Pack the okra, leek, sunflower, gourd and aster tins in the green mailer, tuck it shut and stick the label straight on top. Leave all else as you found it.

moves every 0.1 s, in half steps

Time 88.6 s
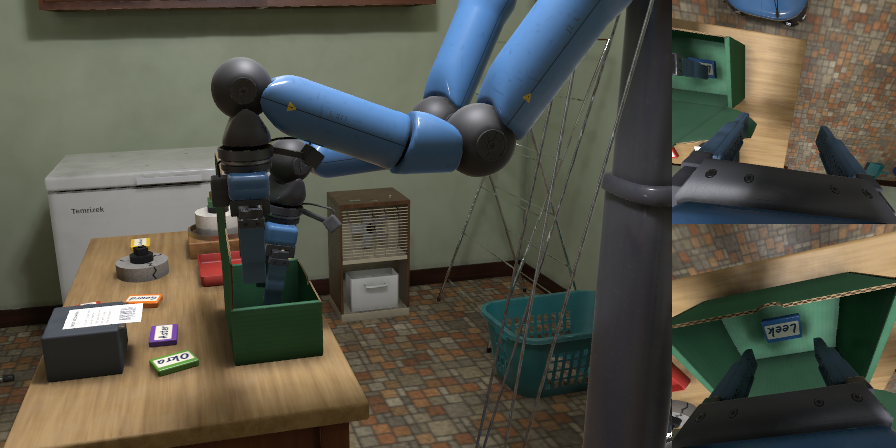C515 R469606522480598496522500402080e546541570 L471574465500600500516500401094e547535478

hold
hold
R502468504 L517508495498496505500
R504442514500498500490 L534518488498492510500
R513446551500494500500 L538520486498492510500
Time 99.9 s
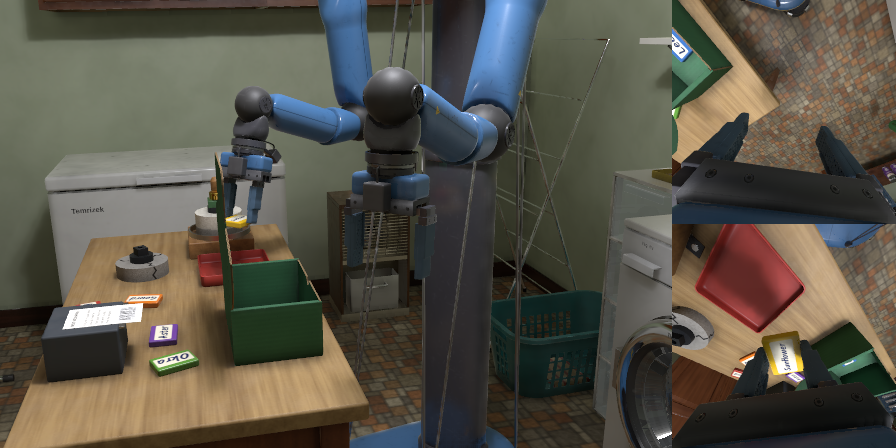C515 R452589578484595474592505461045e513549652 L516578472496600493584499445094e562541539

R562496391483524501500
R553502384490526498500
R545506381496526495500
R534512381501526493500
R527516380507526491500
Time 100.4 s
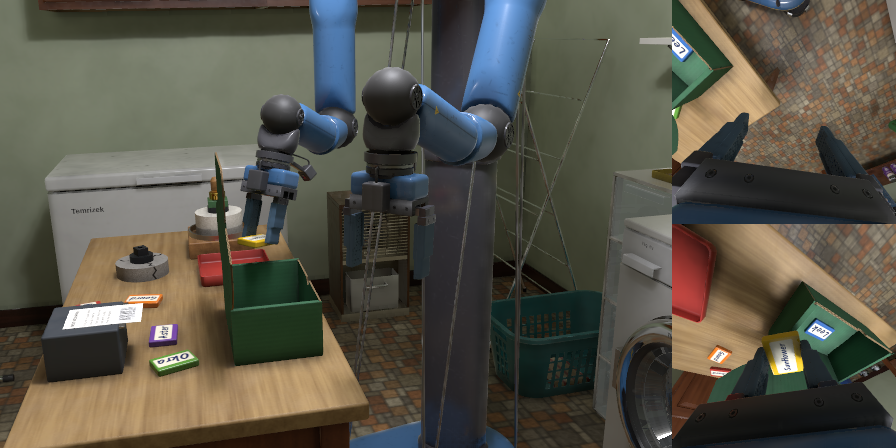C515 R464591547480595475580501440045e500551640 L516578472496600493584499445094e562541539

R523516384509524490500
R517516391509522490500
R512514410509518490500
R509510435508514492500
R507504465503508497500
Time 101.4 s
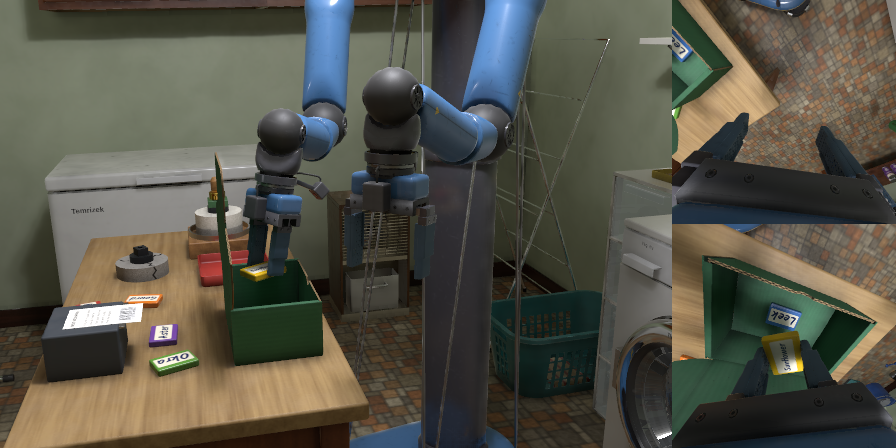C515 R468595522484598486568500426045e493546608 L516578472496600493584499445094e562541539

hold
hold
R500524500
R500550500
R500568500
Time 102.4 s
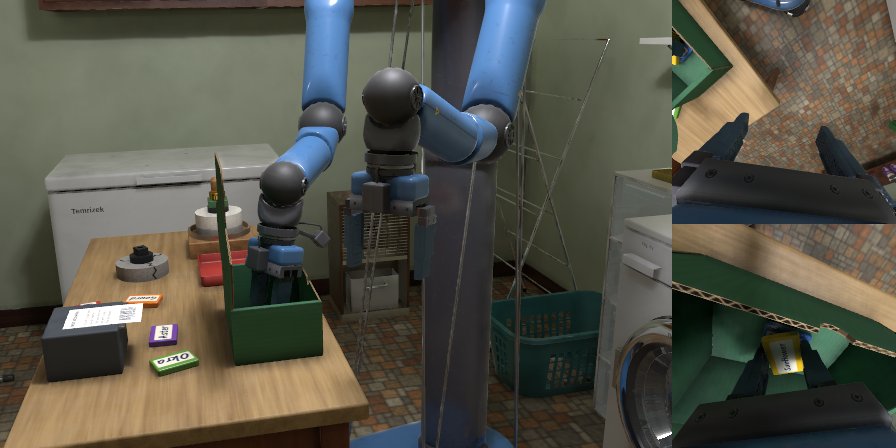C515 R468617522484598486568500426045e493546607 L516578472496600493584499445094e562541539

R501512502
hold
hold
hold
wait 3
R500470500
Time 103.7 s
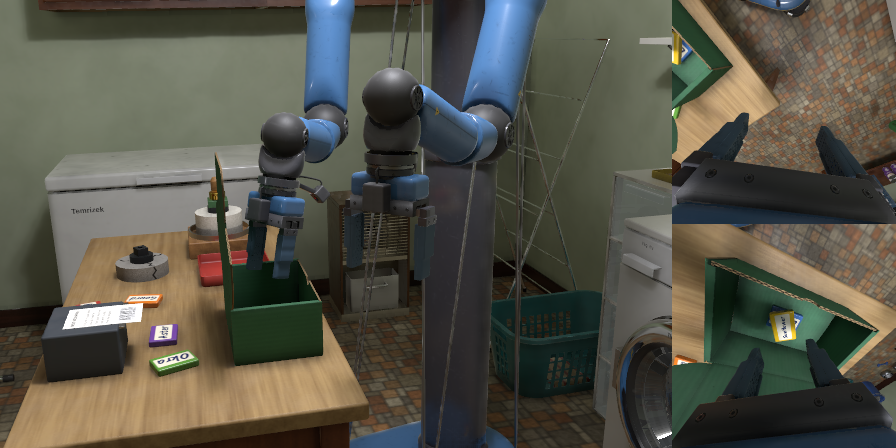C515 R469597524484597482571499429060e494548615 L516578472496600493584499445094e562541539

R524444596474458511500
R511456608475456506500
R483472607481462497500
R452488601490470487500
R432500592497476482500
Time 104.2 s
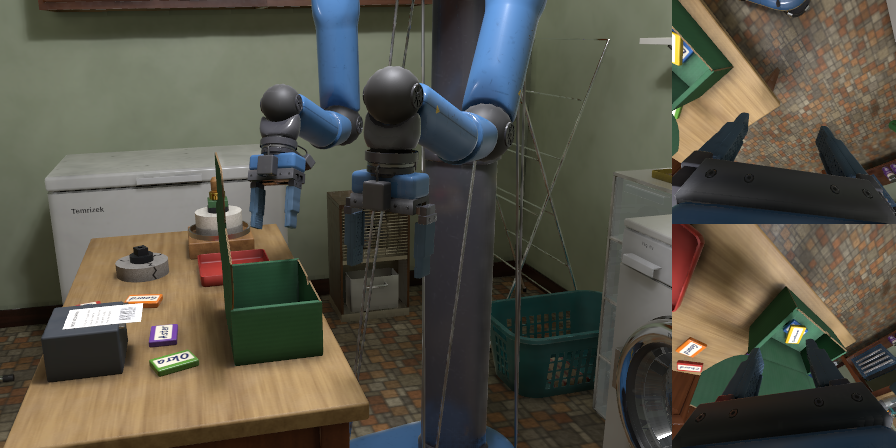C515 R468584554495591458592487463060e504550648 L516578472496600493584499445094e562541539

R423508585500480478500
R419508585501482478500
R415508586503482477500
R409514571502478480500
R399520549502474484500
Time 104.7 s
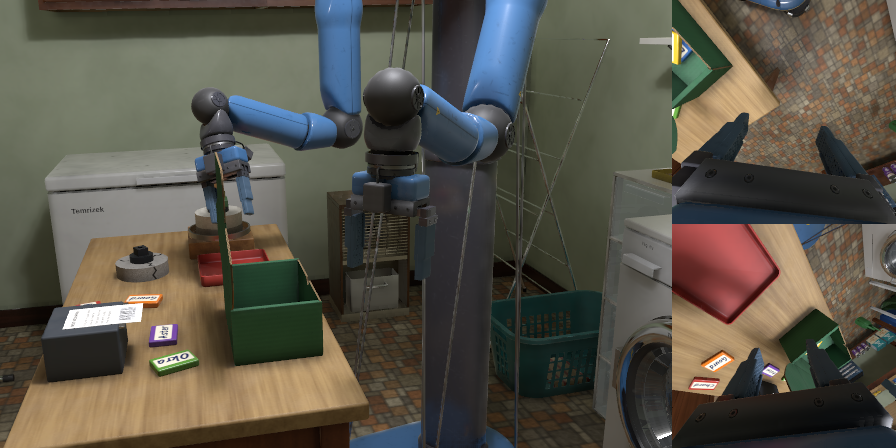C515 R446586575522589459593468481060e500551639 L516578472496600493584499445094e562541539

R409528495500472496500
R427536435499474509500
R452536397497478519500
R473532381497482523500
R484530376495484524500
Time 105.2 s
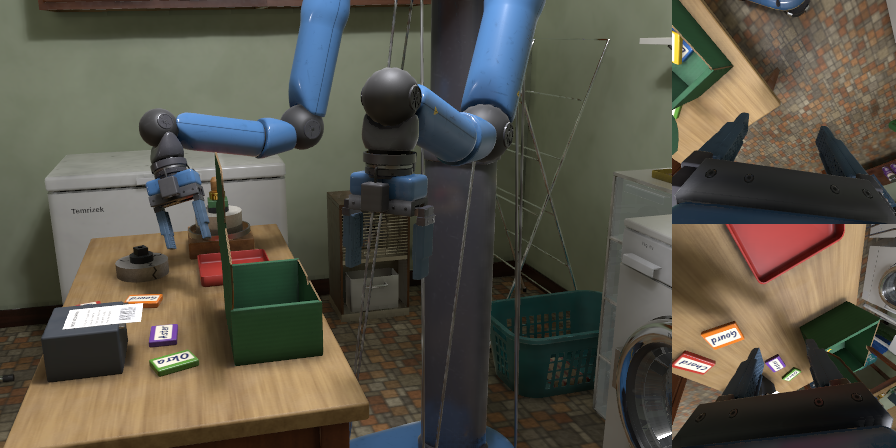C515 R428595559524590464597475503060e480548625 L516578472496600493584499445094e562541539

R486528375493484525500
R485526378493486525500
R486526384493486525500
R489522407495488519500
R493516431495492515500
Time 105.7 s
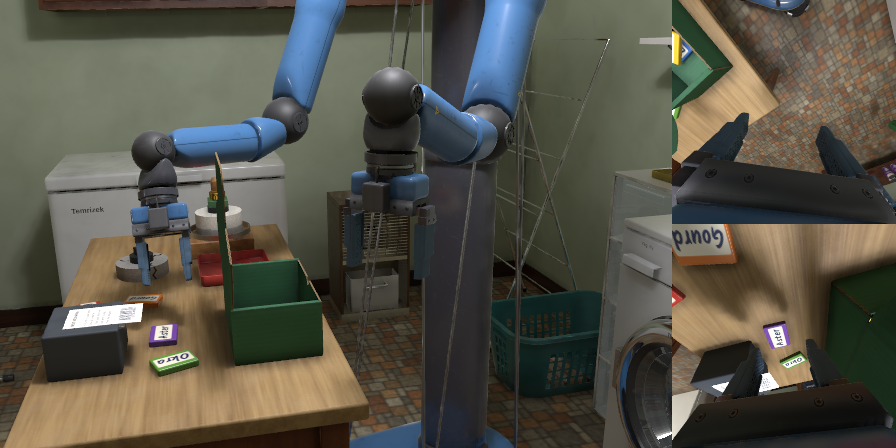C515 R425602530512591461598495517060e473543609 L516578472496600493584499445094e562541539

R496508460
hold
hold
hold
R500500500
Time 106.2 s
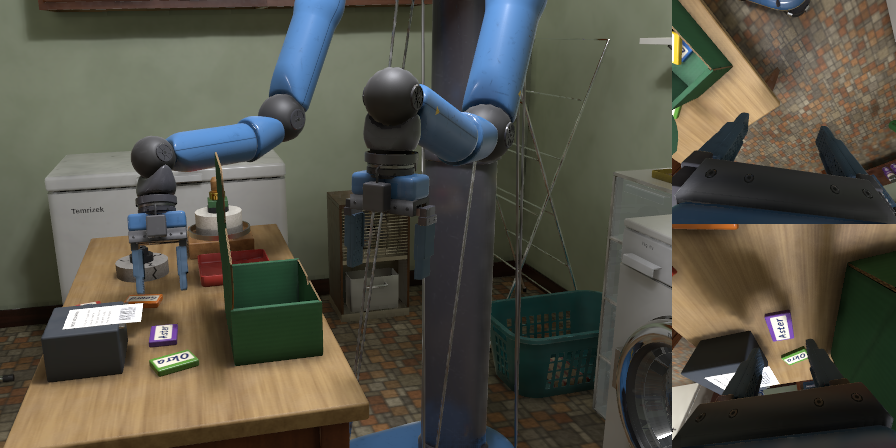C515 R424604523508591460598500519060e472541606 L516578472496600493584499445094e562541539

hold
hold
hold
R499524494
R499552487
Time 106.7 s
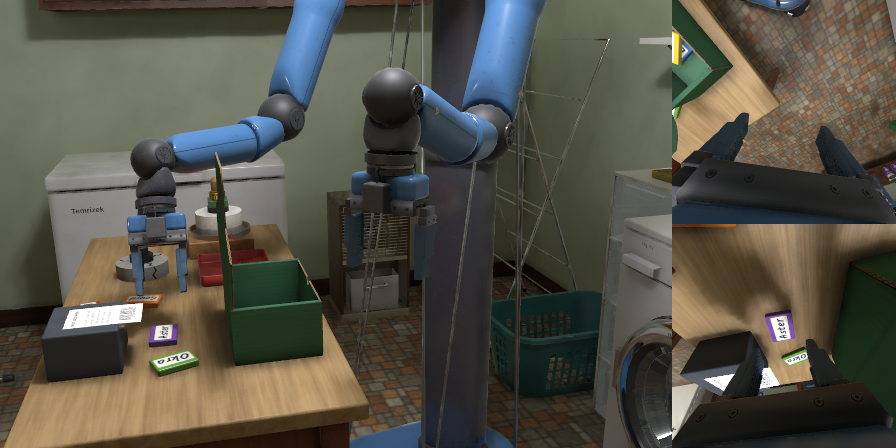C515 R424606522508591460598500519060e471541606 L516578472496600493584499445094e562541539

R499562483
R498560481
R499550487
R499536494
R501516497
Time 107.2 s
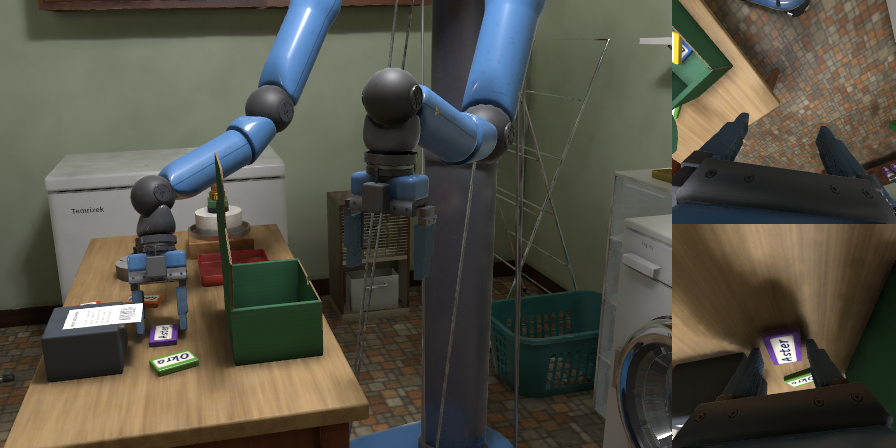C515 R424621518508591460598499519060e466536598 L516578472496600493584499445094e562541539

hold
R501500502
R501500502500500500478
hold
hold
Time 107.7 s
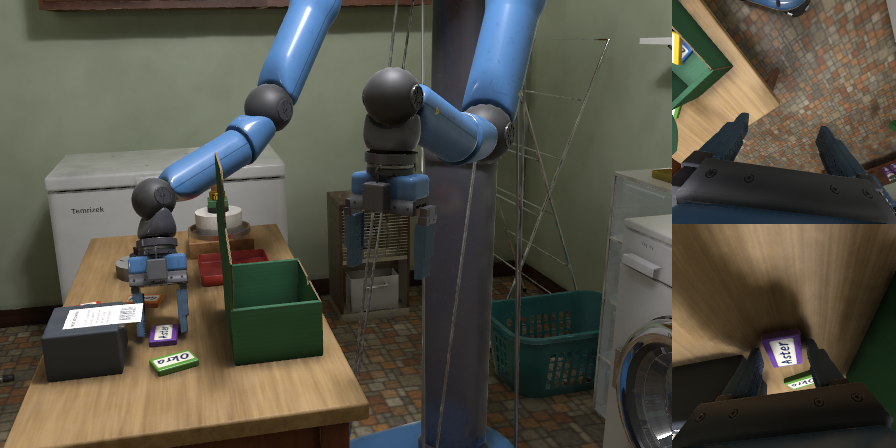C515 R424621518508591460598500519060e466535598 L516578472496600493584499445094e562541539

hold
hold
hold
hold
hold
R499470507
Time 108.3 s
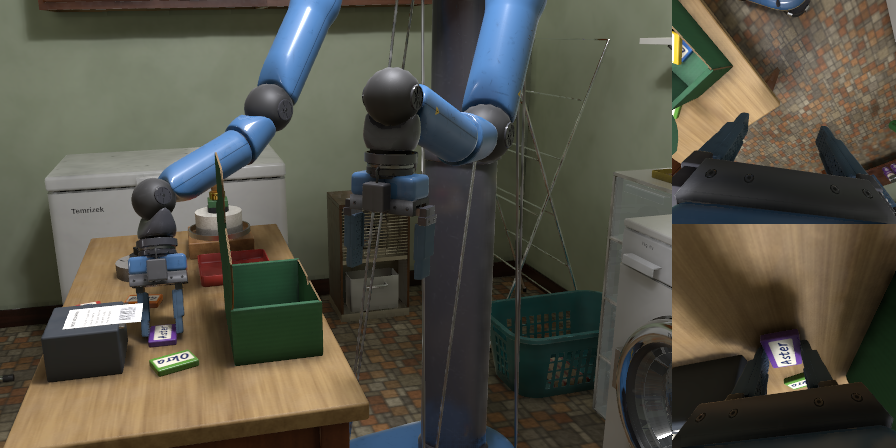C515 R424621518508591460598500519045e466535598 L516578472496600493584499445094e562541539

R500440520497500499490
R504422540491500499500
R506412556484498498500
R510406570479498496500
R512404580476496495500
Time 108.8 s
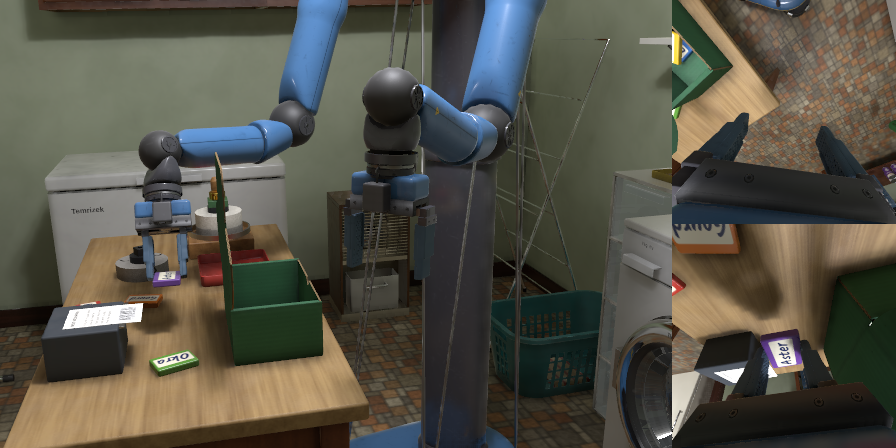C515 R425597532510585449598501520045e476545615 L516578472496600493584499445094e562541539

R512404584475496493500
R511404582475496493500
R513404581473496494500
R514404583473496494500
R518406584476498495500
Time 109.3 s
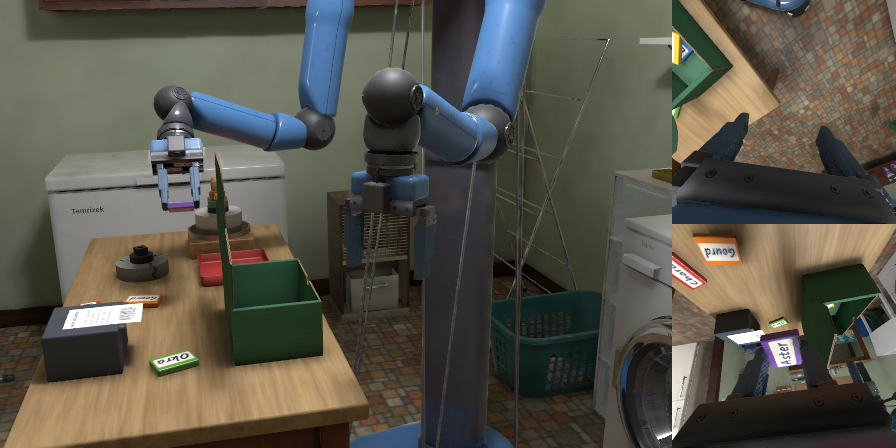C515 R429571556516570430597501522045e487550631 L516578472496600493584499445094e562541539

R526410582480500498500
R554438566493506503500
R584474545508516508500
R594512512520520511500
R588542487528522514500
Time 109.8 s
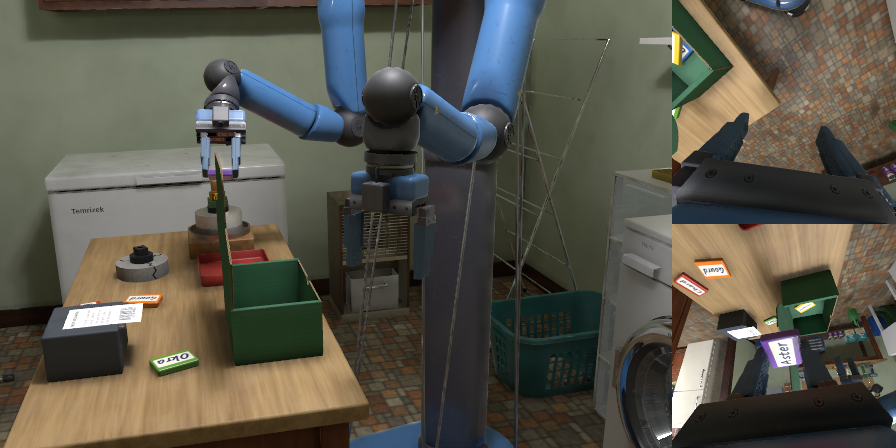C515 R447564567502574433599507510045e508551642 L516578472496600493584499445094e562541539

R576558474530520514500
R566560470529520512500
R560560468528520510500
R560562457527524508500
R557562441526528504500
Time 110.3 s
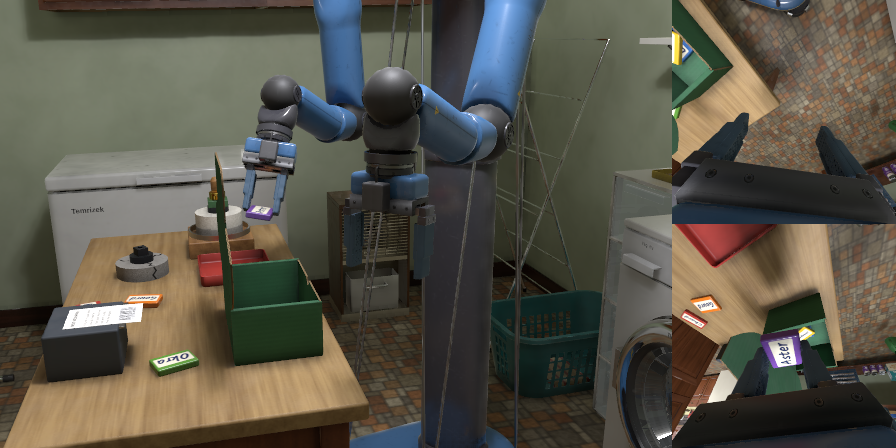C515 R465581557482589457598517492045e507549654 L516578472496600493584499445094e562541539

R548560423519534498500
R533556403510542493500
R515544392501544487500
R494532388490544482500
R481520404486536482500
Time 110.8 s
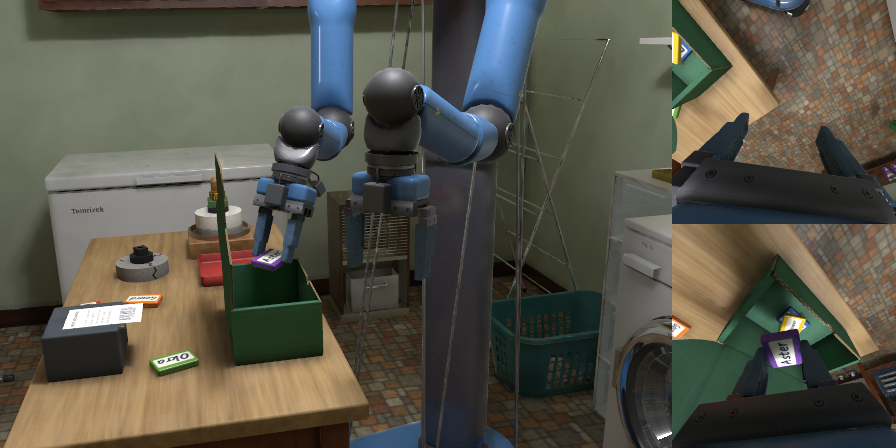C515 R470593529477592469589508456045e497551628 L516578472496600493584499445094e562541539

R479510431486526487500
R485502461490516491500
hold
R497498499497502499500
hold
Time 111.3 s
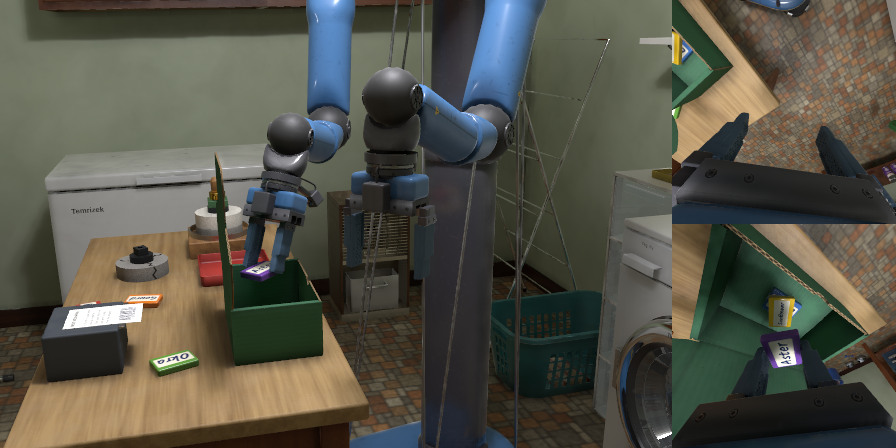C515 R467594522478591465584500446045e495549620 L516578472496600493584499445094e562541539

hold
hold
R501522502
R501546502
R500560500
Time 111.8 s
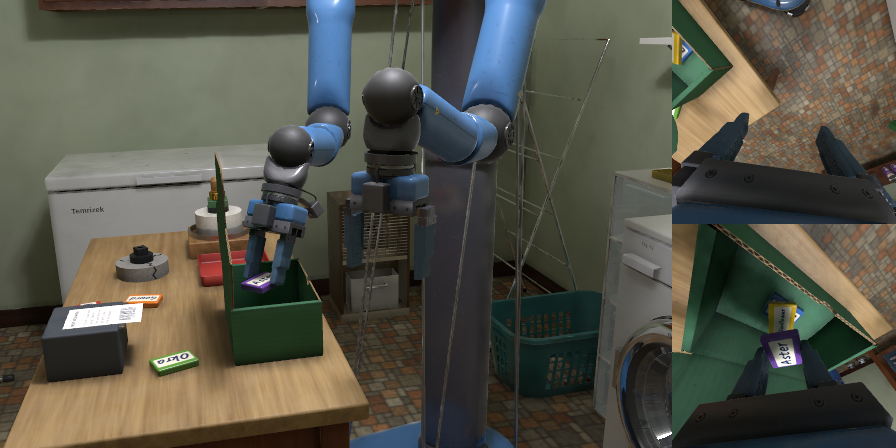C515 R467601521478591466584500446045e495549620 L516578472496600493584499445094e562541539

R500564500
R500554500
R500540500
R501528502
R501520502500500500515
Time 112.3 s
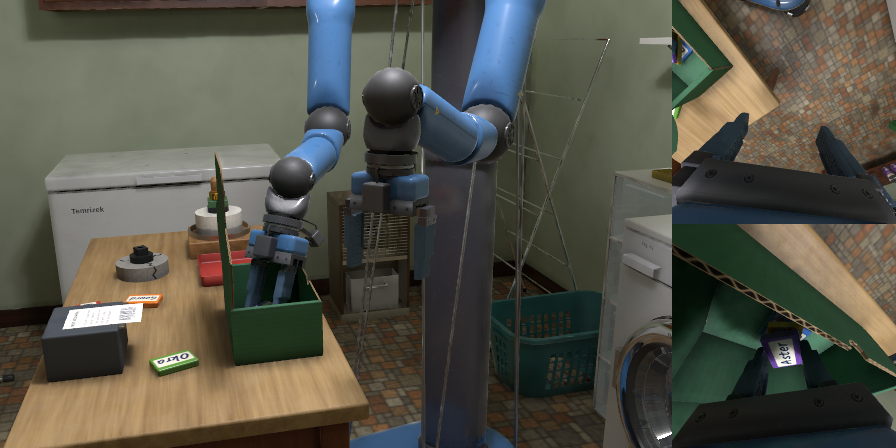C515 R467613522478591466584500446045e495549620 L516578472496600493584499445094e562541539

R501512502
hold
hold
hold
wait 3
R500470500
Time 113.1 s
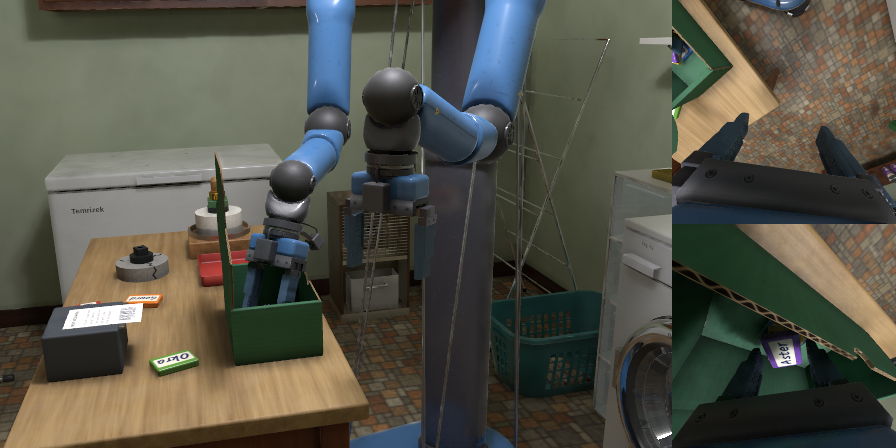C515 R467614522478591466584500447060e495549620 L516578472496600493584499445094e562541539

R500436500500500500530
R501408508498500501500
R502394521497498503500
R506400550492494508500
R508414579485490511500
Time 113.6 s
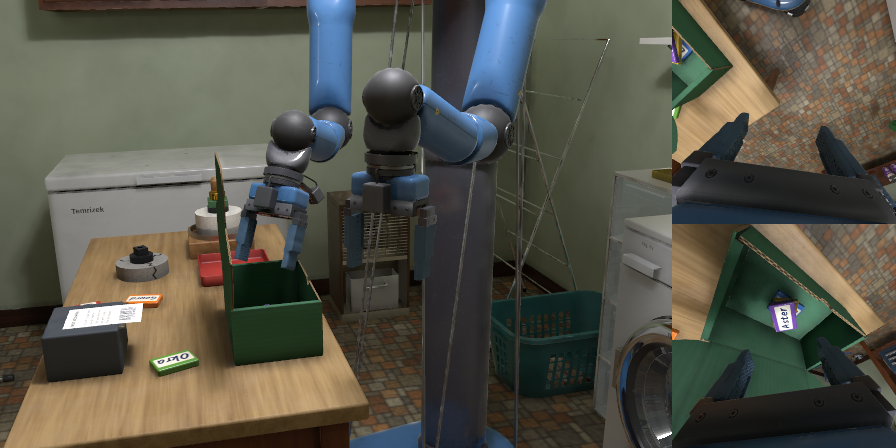C515 R468591527476589462586501448090e497551627 L516578472496600493584499445094e562541539

R508424596482486514500
R504430602484486513500
R487448608490484507500
R468472605498482496500
R449506589510482487500
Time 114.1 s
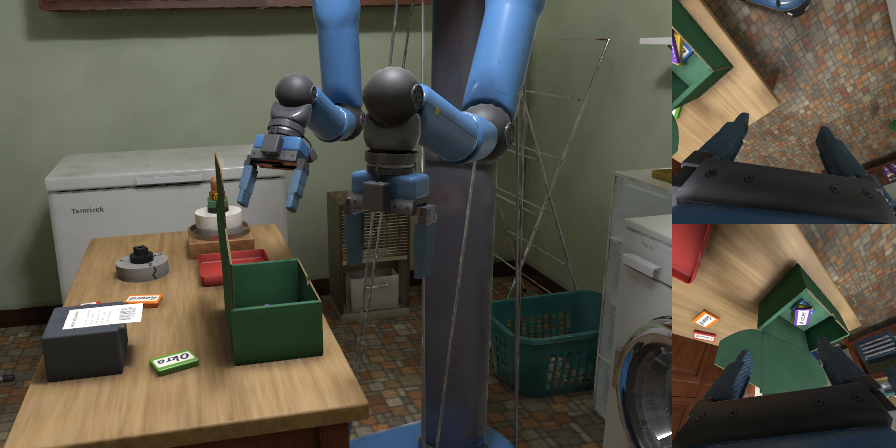C515 R466575555478583449592501461090e506549656 L516578472496600493584499445094e562541539

R435536571517482480500
R422558557524482475500
R414568547530482472500
R405570536529482477500
R397566524526482485500
